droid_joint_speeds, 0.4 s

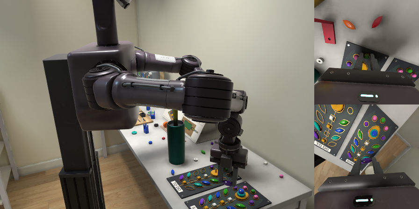R joints 96 40 -113 108 -71 -1 95, 436 -161 918, 0 0 -100, 89 -46 0, 33. L joints 80 15 -110 76 -66 -4 9, 493 58 821, 0 0 -100, 61 -79 0, 20. Torso joints 779. Base. Camera 226 -892 1460, -2 94 -33, 100 0 -5

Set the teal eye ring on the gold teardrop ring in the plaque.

[-0.01, -0.02, 0.01, 0.04, 0.00, -0.02, 0.06, 1.00, 0.19, 0.31, 0.10, 0.47, -0.18, -0.02, 0.10, 0.60, 0.000, 0.000, 0.000, 0.000]
